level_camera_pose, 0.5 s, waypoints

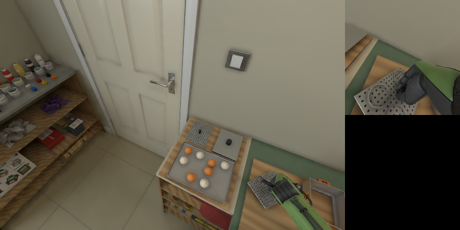R 451 784 270, 1 100 3, 74 -3 67, 6, tips 15 35 125, 24 57 126, 7 56 126, -10 42 57. Base. Camera 822, 0 74 67, 100 0 0
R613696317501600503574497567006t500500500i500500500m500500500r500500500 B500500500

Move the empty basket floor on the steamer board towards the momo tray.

R613698318501600503572497569012t500497500i500503500m500504500
